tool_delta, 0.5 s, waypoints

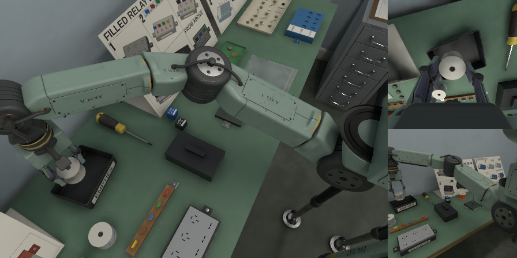R -314 589 256, 0 100 0, 65 0 76, 53. Base. Camera 694, -1 85 53, 100 1 0

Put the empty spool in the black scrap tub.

R497516537500500500491
